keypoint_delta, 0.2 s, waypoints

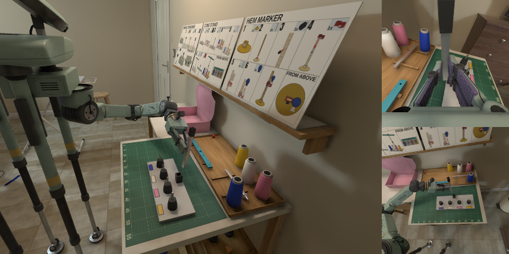R -7 407 656, 37 38 -85, -86 -19 -47, 13. Base. Camera 549, 2 43 90, 100 -4 0

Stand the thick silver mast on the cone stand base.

R491504478469494483489504501 B500499500
